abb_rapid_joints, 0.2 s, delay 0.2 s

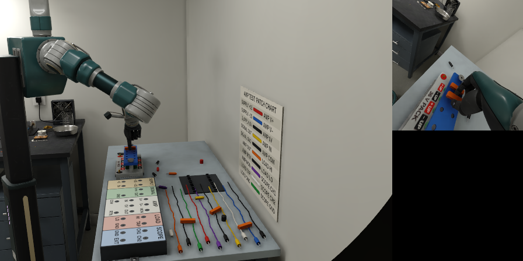R joints 47 49 -85 118 43 -43 15, 390 -24 99, -1 0 -100, 49 87 -1, 2, tips 15 35 124, 16 59 125, 7 45 63, -10 43 56, -22 41 51. Torso joints 888. Base. Camera -447 -1554 627, 61 75 -26, 78 -63 -1
MoveAbsJ [46.9,49.1,-84.8,117.7,43.2,-43.3,14.8], vmax, fine, tool0;
g_MoveTo 2.1;
Set_thumb [15.3,35.1,124.3];
Set_index [16.3,59.2,125.1];
Set_middle [6.8,45.4,62.8];
Set_ring [-9.9,42.7,56.1];
Set_little [-21.8,41.4,50.9];
Set_torso [888.4];
Set_base [0.0,0.0,0.0];

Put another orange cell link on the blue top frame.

MoveAbsJ [47.1,49.1,-85.0,117.0,44.3,-42.7,14.1], vmax, fine, tool0;
g_MoveTo 0.0;
Set_thumb [17.1,46.1,121.2];
Set_index [17.7,49.0,121.6];
Set_middle [6.8,45.4,62.7];
Set_ring [-10.1,42.5,55.8];
Set_little [-21.4,41.4,50.9];
